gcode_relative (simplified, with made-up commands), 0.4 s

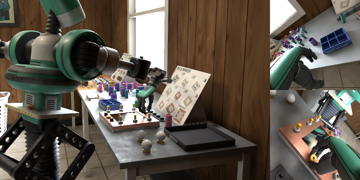R 527 -104 814, -2 1 -100, -99 14 2, 15, tips 15 32 124, 24 62 126, 6 62 125, -10 42 56, -22 42 51. L 440 358 915, 1 0 -100, -98 17 -1, 61, tips 15 -9 125, 24 -85 125, 6 -84 125, -10 -41 66, -21 -39 60. Base. Camera -628 -1108 1222, 72 67 -19, 68 -73 -1

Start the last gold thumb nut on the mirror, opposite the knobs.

T1 G91 G1 X0.1 Y0.1 Z0.8 A0.6 B-0.2 C-16.7 S0.6
T1 M100 (index) -0.7 -1.2 -0.1
